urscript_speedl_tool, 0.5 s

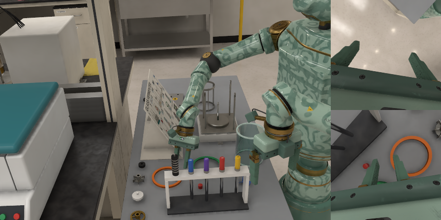R 7 883 1103, -18 91 -37, -88 1 47, 32. L 244 613 714, 0 100 -1, 92 0 40, 110. Base. Camera 982, -3 50 87, 100 6 0

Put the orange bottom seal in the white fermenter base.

speedl(in_tool([-0.021, 0.006, 0.088, -0.17, 0.07, 0.34]), a=5) # right
rq_move(181) # right
speedl(in_tool([0.000, 0.000, 0.000, 0.00, 0.00, 0.00]), a=5) # left
rq_move(0) # left
set_base([0.000, 0.000, 0.000])
